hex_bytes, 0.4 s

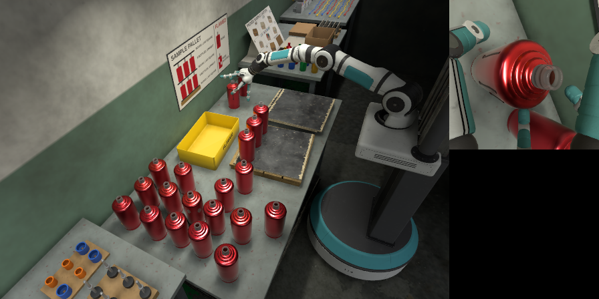R -5 895 1518, -69 71 14, 20 0 98, 117, tips 0 -69 147, 111 -36 131, 39 53 147, -39 53 147, -113 -37 129. Base. Camera 1040, -5 69 73, 100 8 0

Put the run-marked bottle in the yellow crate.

7558048A880080080071A80088080080080080079177A80086877C800800800800800800800
